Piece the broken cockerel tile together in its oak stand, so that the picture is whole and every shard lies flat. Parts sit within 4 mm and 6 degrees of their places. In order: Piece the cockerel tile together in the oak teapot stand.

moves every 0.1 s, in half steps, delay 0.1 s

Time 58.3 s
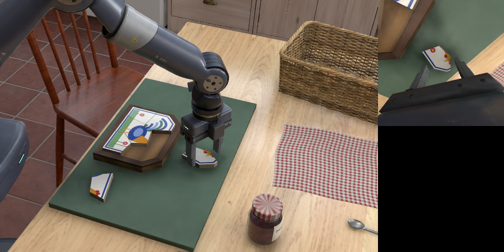C539 R517706471500600500579500561067e454592459

R498504499
R498500499
R498500499500500500478
hold
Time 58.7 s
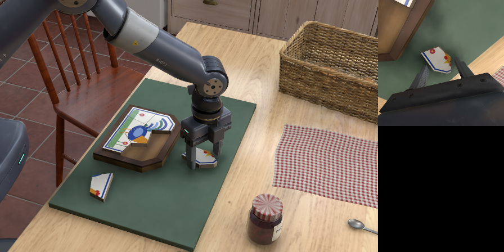C539 R517707471500600500579500561067e455593459

hold
hold
hold
hold
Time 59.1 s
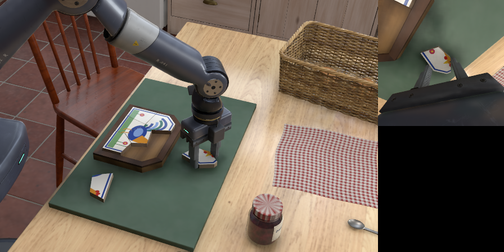C539 R517707471500600500579500561051e455593459

R498496499500500500493
R498490499500500500504
R496480499
R491462498500498500500
R484450498500496500500
R461452498500490500500
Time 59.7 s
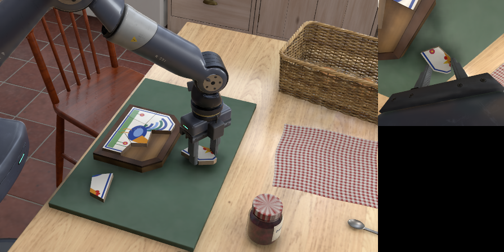C539 R516702471500600500578500562051e451588458

R437464498500482500500
R417480498500476500500
R407492498500472500500
R402498497500472500500
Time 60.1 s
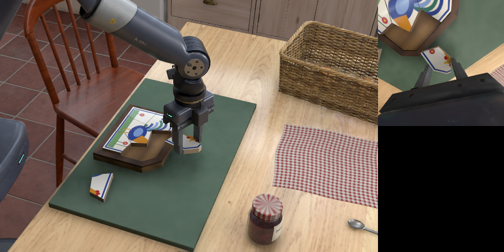C539 R502696471500600500569500573051e441578458

R405500496500474500500
R425504496499478502500
R451508498499486502500
R474510498502492501500
